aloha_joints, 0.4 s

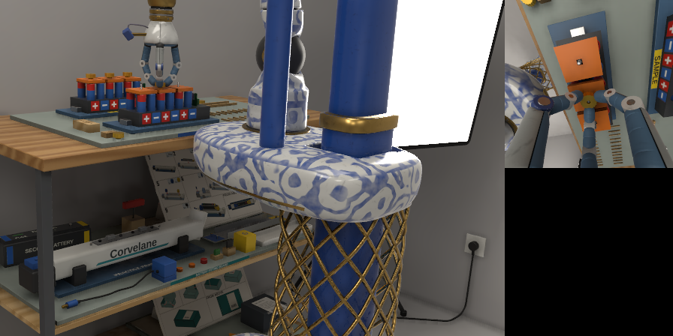R joints -19 4 -4 125 0 51 56, 382 86 987, 0 0 -100, 75 -67 0, 21, tips 0 -19 146, 16 9 146, -16 10 146. Torso joints 518. Base. Camera -907 1133 1186, 65 -72 -24, -73 -68 5
[-0.323, 0.064, -0.066, 2.182, 0.009, 0.895, 0.981, 0.15, 0.000, -0.019, 0.146, 0.016, 0.009, 0.146, -0.016, 0.010, 0.146, 0.518, 0.000, 0.000, 0.000]

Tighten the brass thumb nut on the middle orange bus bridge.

[-0.353, 0.059, -0.098, 2.186, 0.009, 0.895, 1.896, 0.04, 0.000, -0.010, 0.142, 0.005, 0.004, 0.141, -0.006, -0.002, 0.139, 0.519, 0.000, 0.000, 0.000]
